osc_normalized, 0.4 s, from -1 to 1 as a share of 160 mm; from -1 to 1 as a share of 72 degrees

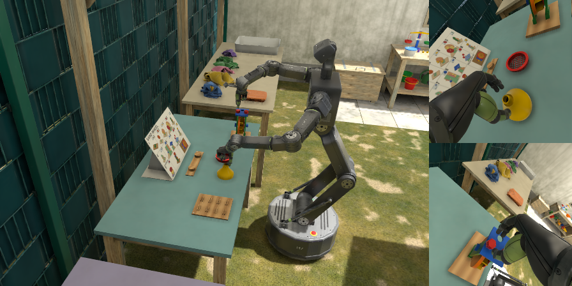R 537 -34 269, 0 0 -100, 17 -99 0, 35, tips 15 22 124, 24 72 125, 7 72 125, -10 40 66, -22 39 60. L 522 393 101, 0 -1 -100, -71 70 -1, 50, tips 15 -14 124, 23 -79 125, 6 -80 126, -10 -40 66, -22 -39 60. Base. Camera 208 2113 1282, 19 -83 -52, -97 -23 2

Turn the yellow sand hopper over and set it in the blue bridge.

[0.000, 0.000, 0.000, 0.000, 0.000, 0.000, 0.27, 0.000, 0.000, 0.000, 0.000, 0.000, 0.000, 0.000, 0.000, 0.000, 0.000, 0.000, 0.000, 0.000, 0.000, 0.000, 0.009, -0.007, -0.054, 0.000, 0.000, 0.000, -0.04, 0.000, 0.000, 0.000, 0.000, 0.000, 0.000, 0.000, 0.000, 0.000, 0.000, 0.000, 0.000, 0.000, 0.000, 0.000, 0.000, 0.000, 0.000]
